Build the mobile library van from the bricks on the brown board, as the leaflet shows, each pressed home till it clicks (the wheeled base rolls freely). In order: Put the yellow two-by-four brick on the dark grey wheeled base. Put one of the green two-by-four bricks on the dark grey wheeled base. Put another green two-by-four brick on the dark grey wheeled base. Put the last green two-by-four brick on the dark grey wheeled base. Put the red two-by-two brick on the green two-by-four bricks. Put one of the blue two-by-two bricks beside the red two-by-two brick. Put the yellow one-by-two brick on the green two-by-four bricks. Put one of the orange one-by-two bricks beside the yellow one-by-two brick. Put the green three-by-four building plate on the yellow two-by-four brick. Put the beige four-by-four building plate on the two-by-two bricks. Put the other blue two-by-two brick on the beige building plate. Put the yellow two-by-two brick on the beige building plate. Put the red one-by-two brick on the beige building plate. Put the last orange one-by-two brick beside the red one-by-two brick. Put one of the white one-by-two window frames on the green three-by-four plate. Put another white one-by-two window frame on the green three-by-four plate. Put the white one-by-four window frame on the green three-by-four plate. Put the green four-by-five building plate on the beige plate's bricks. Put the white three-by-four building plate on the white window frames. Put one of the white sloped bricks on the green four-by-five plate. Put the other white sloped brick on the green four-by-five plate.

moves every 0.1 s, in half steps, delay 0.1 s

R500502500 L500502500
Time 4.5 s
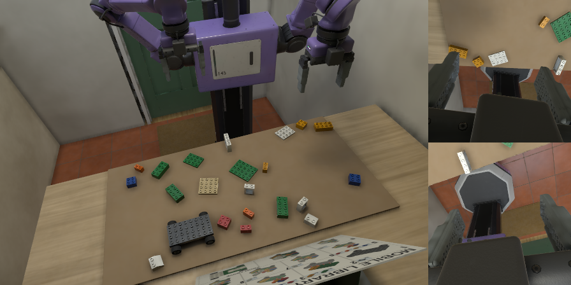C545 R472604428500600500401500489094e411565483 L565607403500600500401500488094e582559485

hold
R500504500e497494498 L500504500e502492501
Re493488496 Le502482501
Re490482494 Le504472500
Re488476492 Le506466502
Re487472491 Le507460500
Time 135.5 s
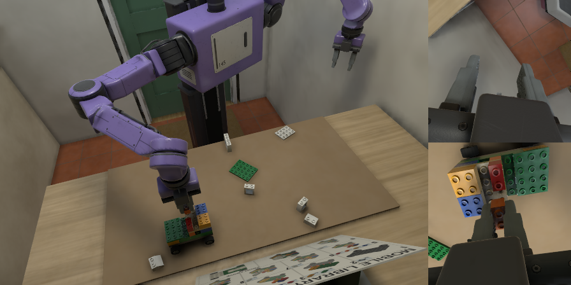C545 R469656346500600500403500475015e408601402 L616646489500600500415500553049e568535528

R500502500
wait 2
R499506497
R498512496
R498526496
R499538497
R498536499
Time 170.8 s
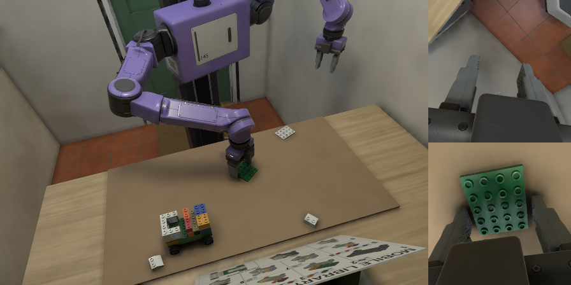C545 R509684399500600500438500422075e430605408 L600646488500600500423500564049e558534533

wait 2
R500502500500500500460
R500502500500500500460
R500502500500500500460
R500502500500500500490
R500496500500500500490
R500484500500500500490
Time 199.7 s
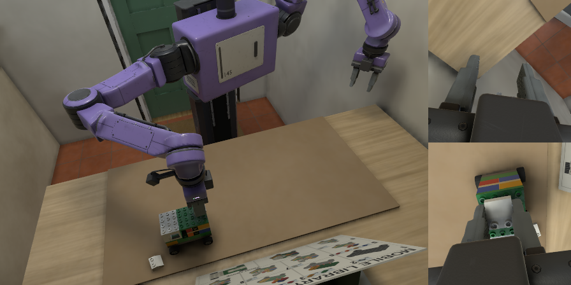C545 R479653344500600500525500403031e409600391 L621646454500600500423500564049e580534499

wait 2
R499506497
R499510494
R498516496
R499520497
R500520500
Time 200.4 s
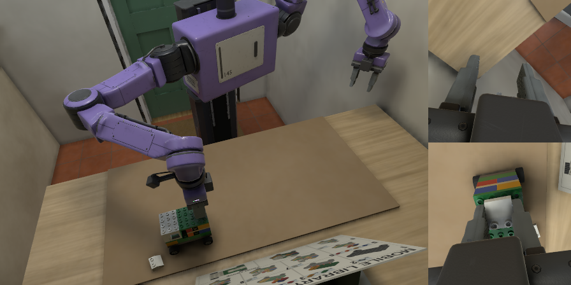C545 R479655343500600500525500403031e409600390 L621646454500600500423500564049e580534499

R500516500
R501510503
R500508504
R500512504
R499514502
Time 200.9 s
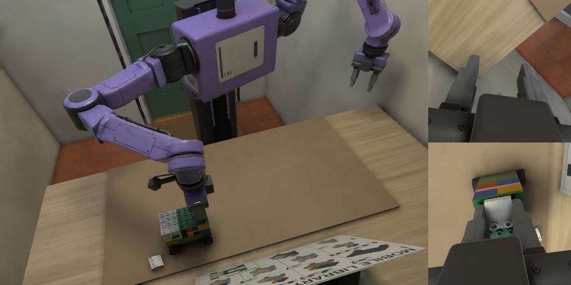C545 R479657343500600499525499403031e409600390 L621646454500600500423500564049e580534499

R497520501
R496526500503500502500
R496524500
hold
R496522500502500501500
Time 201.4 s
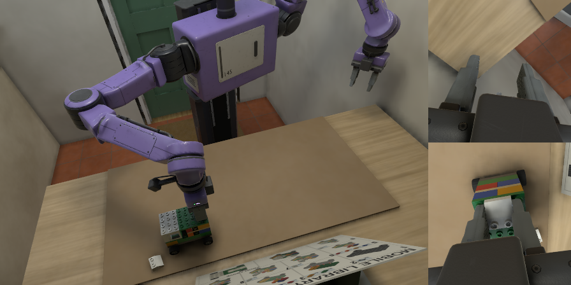C545 R479658343500600500525500403031e409601390 L621646454500600500423500564049e580534499

hold
hold
hold
hold
R500512500
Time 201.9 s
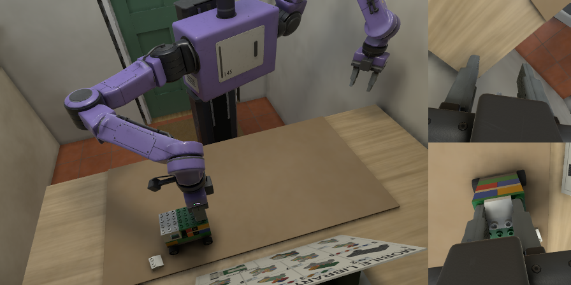C545 R479658343500600500525500403031e409601390 L621646454500600500423500564049e580534499

R500504500500500500500
hold
R500502500500500500515
R500502500500500500508
hold
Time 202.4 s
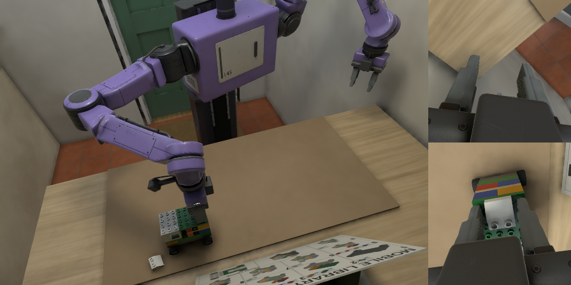C545 R479658343500600500525500403043e409601390 L621646454500600500423500564049e580534499

R500502500
R500500500
R500490500
R500476500500502500500
R498464499500508500500
R493460496500518500500
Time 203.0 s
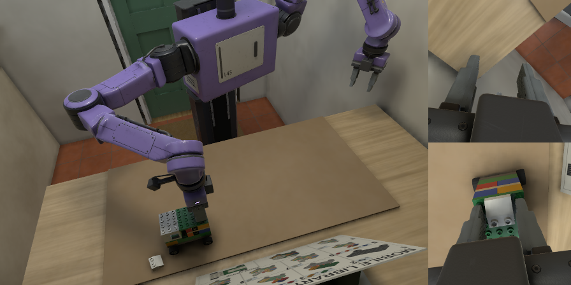C545 R479656343500600500524500403039e409600390 L621646453500600500423500564049e580534499

R485472490500536500500
R478486483500554500510
R471498479500576500500
R464502475500592500500
R461502472500602500500
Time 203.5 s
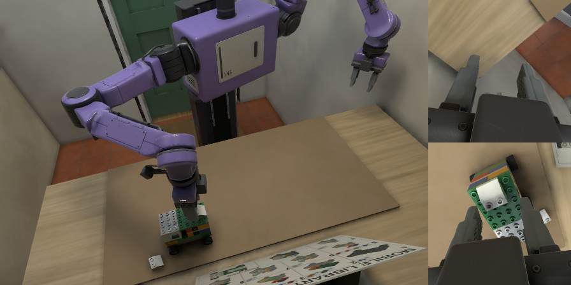C545 R475650341500600500492500400049e408599391 L621646454500600500423500564049e580534499

R459502471500604500500e488508507
R457502470500606500500
R456504472500606500500
R457502470500606500500
R459502471500606500500
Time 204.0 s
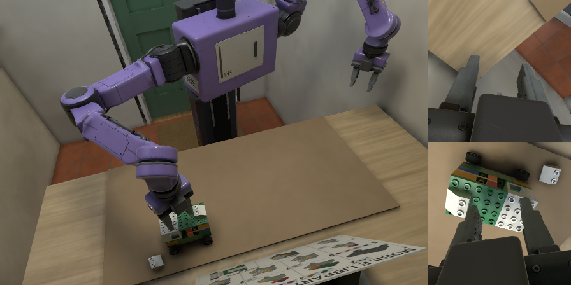C545 R466650334500600500422500438049e406600393 L621646454500600500423500564049e580534499

R459502471500608500500
R459504471500608500500
R457520470500606500500
R457538470500606500500
R459566471500606500500
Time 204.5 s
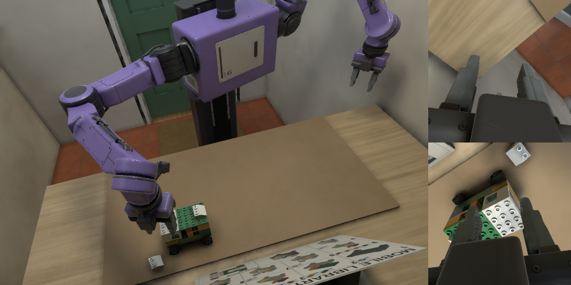C545 R455652327500600500403500525049e405600394 L621646454500600500423500564049e580534499

R461588472500604500500
R464602475499592502500
R468602479497576501500
R478580486497554501500
R487556491498536499500
